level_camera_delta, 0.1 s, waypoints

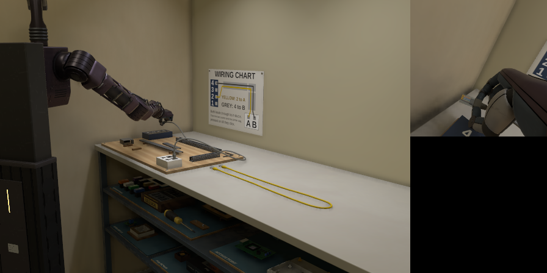R -213 359 2142, 0 84 54, 58 -44 69, 3, tips 13 27 91, 15 47 92, 6 38 52, -8 36 46, -18 36 42. Base. Camera 1287, 0 20 98, 100 0 0

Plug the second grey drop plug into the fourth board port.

R500498498494495483498t503517491i503486491m500500500r500500501l500500500 B500500500
